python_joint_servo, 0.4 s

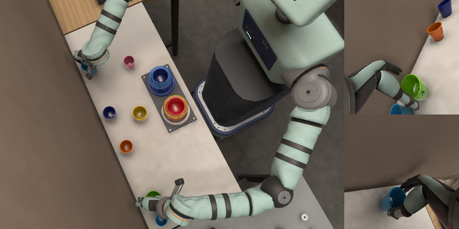R joints 98 47 -104 65 -134 83 -101, 676 -289 61, -1 0 -100, 59 -81 0, 50, tips 13 6 105, 17 70 105, 3 68 106. L joints 62 58 -40 73 93 -69 16, 660 305 85, 0 0 -100, -91 41 0, 79, tips 13 7 104, 17 -85 105, 3 -85 105. Torso joints 199. Base. Camera 546 258 1050, -9 -20 -98, -90 44 -1
right.servo_j([1.719, 0.814, -1.815, 1.136, -2.336, 1.444, -1.761])
right.gripper.move(0.050)
right.move_thumb(0.013, 0.006, 0.105)
right.move_index(0.017, 0.070, 0.105)
right.move_middle(0.003, 0.068, 0.106)
left.servo_j([1.090, 1.005, -0.692, 1.274, 1.615, -1.207, 0.285])
left.gripper.move(0.079)
left.move_thumb(0.013, 0.007, 0.104)
left.move_index(0.017, -0.085, 0.105)
left.move_middle(0.003, -0.085, 0.105)
torso.move(0.199)
base.move(0.000, 0.000, 0.000)

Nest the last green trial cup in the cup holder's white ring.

right.servo_j([1.800, 0.912, -1.828, 1.349, -2.364, 1.462, -1.756])
right.gripper.move(0.033)
right.move_thumb(0.013, 0.019, 0.104)
right.move_index(0.017, 0.063, 0.104)
right.move_middle(0.003, 0.065, 0.105)
left.servo_j([1.089, 1.007, -0.692, 1.277, 1.615, -1.207, 0.287])
left.move_thumb(0.013, 0.007, 0.105)
left.move_index(0.018, -0.085, 0.105)
